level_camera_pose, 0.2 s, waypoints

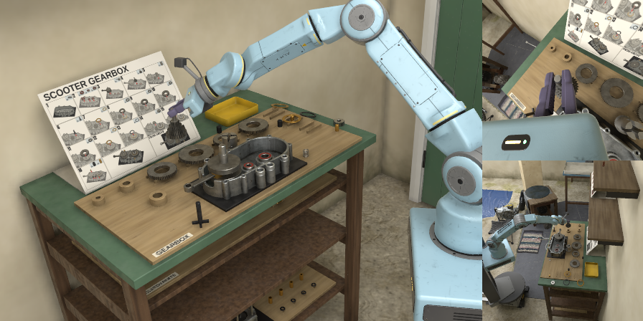R -218 605 1334, -87 49 3, 4 0 100, 11. Camera 847, -4 50 87, 100 8 0
R445651583413549503504500600011

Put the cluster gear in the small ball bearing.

R459651587413550503504500600007
